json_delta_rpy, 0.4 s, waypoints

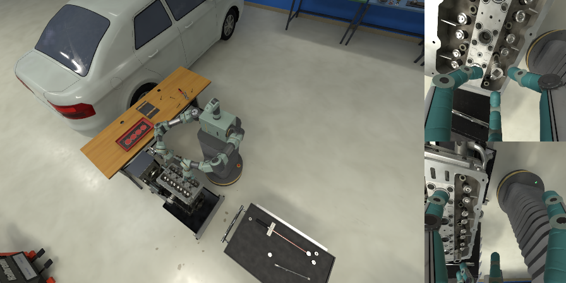R 461 -235 1024, -13 9 -99, -95 27 15, 142, tips 0 -82 147, 71 41 147, -71 41 146. L 524 -6 1002, 17 -1 -98, -64 -76 -11, 44, tips 0 30 146, 26 -15 146, -26 -15 147. Base. Camera 758 556 2515, -37 -33 -87, -55 83 -9

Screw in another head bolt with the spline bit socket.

{"right": {"position": {"x": 0.1, "y": 0.8, "z": 0.1}, "thumb": {"thumb_x": 0.0, "thumb_y": 0.6, "thumb_z": 0.2}, "index": {"index_x": -0.8, "index_y": 0.1, "index_z": -0.1}, "middle": {"middle_x": 0.1, "middle_y": 0.0, "middle_z": 0.1}}, "left": {"position": {"x": 3.7, "y": 0.5, "z": -40.4}, "thumb": {"thumb_x": 0.0, "thumb_y": 0.1, "thumb_z": 0.0}, "index": {"index_x": 0.1, "index_y": 0.1, "index_z": 0.3}, "middle": {"middle_x": 0.3, "middle_y": -0.6, "middle_z": -0.2}}, "base": {"forward": 0.2, "left": 0.1, "turn_left": 0.0}}
